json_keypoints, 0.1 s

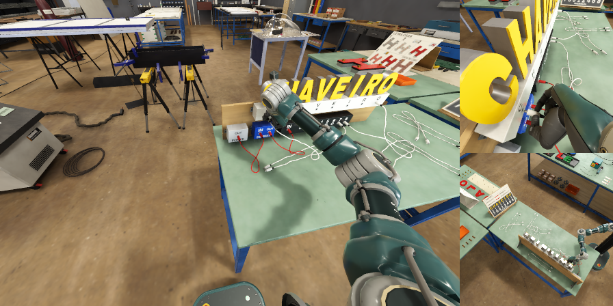R 678 -310 145, 54 24 -80, -3 -95 -30, 1, tips 17 34 107, 18 56 109, 7 45 64, -10 43 58, -21 41 53. Base. Head -11 46. Camera 133 -20 548, 68 -14 -72, -20 -98 0
{"arm": {"points": [613.0, -338.9, 242.1, 678.5, -300.2, 148.6, 677.9, -320.4, 142.3], "thumb": [17.4, 34.0, 106.6], "index": [18.5, 55.6, 108.8], "middle": [6.6, 44.9, 64.0], "ring": [-10.0, 42.6, 58.0], "little": [-21.5, 41.0, 52.7]}, "base": [0.0, 0.0, 0.000], "head": [-0.200, 0.799]}

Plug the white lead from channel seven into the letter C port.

{"arm": {"points": [618.0, -339.7, 242.3, 683.5, -301.7, 148.7, 682.9, -320.8, 142.7], "thumb": [17.9, 38.1, 104.6], "index": [19.4, 50.5, 105.1], "middle": [6.6, 44.9, 64.1], "ring": [-10.1, 42.7, 58.0], "little": [-21.1, 41.0, 52.8]}, "base": [0.0, -0.1, 0.000], "head": [-0.199, 0.799]}
